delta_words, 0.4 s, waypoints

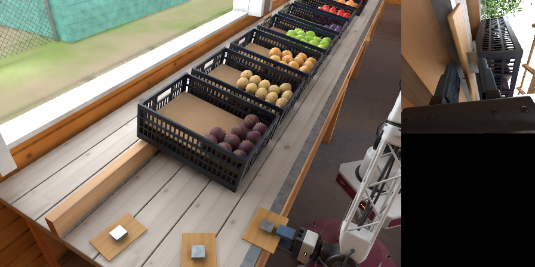R 251 820 588, -86 0 52, 0 -100 0, 30. Camera 824, 0 58 81, 100 0 0

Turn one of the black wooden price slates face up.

R left 5 away 3 tipaway 0 close 30
